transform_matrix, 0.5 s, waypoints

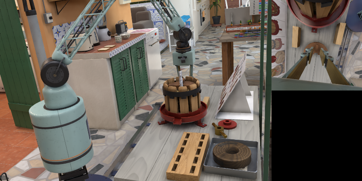R 768 -32 90, 0 0 -100, -76 65 0, 32. Base. Camera 13 -1497 690, 27 91 -33, 94 -32 -13
matrix: -0.645 -0.764 0.001 0.768 -0.764 0.645 -0.003 -0.032 0.001 -0.003 -1.000 0.090; gripper: 0.032
base: 0.000 0.000 0.000

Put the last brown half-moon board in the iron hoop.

matrix: -0.656 -0.755 0.001 0.767 -0.755 0.656 0.000 -0.032 0.000 -0.001 -1.000 0.046
